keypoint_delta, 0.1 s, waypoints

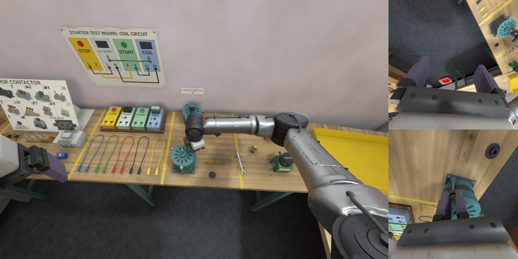R 3 641 356, 0 100 -1, 39 -1 -92, 13. L -287 270 71, 0 100 0, 80 0 60, 94. Base. Camera 763, 0 81 59, 100 0 0

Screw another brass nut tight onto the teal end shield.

R500500500498500504501500495 L500500500 B500500500
